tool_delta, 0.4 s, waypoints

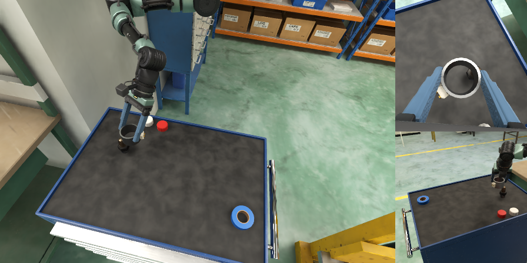R -188 527 403, -34 84 -42, -77 0 64, 60. Camera 651, 5 78 62, 100 -6 0

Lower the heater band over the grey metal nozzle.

R516536514506500490490
